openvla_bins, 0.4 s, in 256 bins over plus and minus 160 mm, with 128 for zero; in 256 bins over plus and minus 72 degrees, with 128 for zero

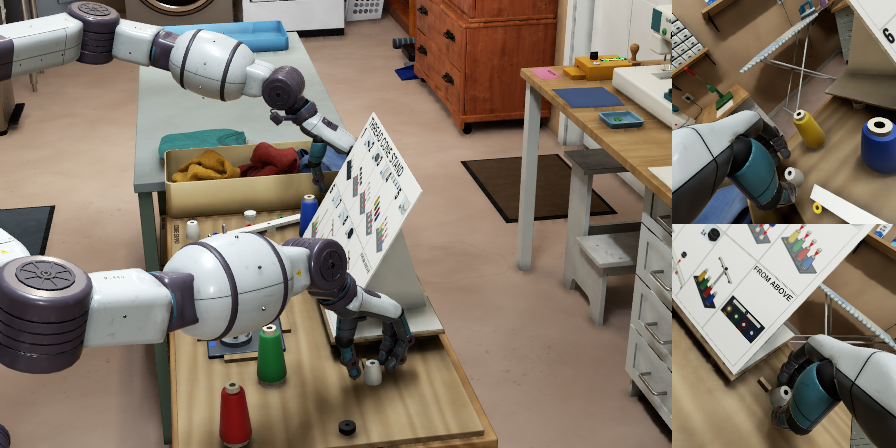R 58 231 1736, 2 91 41, 88 -21 43, 39, tips 21 28 153, 34 88 154, 9 88 154. L 1 -85 2361, 2 91 41, -99 -4 15, 39, tips 21 -28 153, 33 -88 155, 9 -88 154. Base. Camera 971, -2 -91 -41

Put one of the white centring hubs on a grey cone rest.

128 130 129 128 128 128 70 128 132 128 128 125 128 128 124 128 128 128 128 128 128 128 84 128 128 128 128 128 128 128 128 128 128 128 128
